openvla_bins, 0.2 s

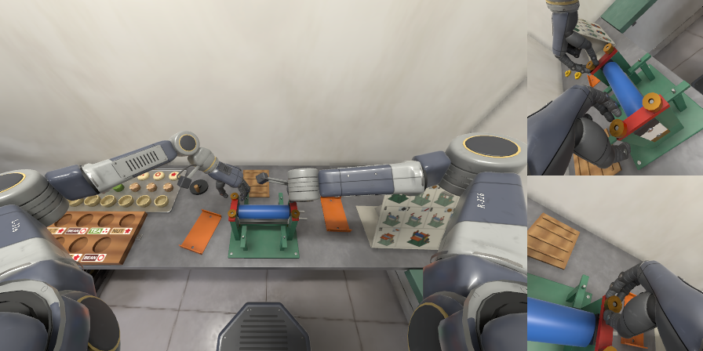R 101 73 614, 0 66 75, 25 -73 64, 17, tips 15 31 123, 24 61 125, 5 65 125, -11 43 56, -22 42 51. L -105 71 615, 0 66 75, -100 -6 6, 41, tips 15 -19 124, 23 -75 125, 6 -75 125, -10 -40 66, -21 -39 59. Base. Head 0 48. Camera 1525, 0 -67 -75

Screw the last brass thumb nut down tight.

128 128 128 128 128 128 10 123 103 138 131 143 134 128 144 135 128 128 128 128 128 128 128 128 128 128 128 128 109 128 128 128 128 128 128 128 128 128 128 128 128 128 128 128 128 128 128 128 128
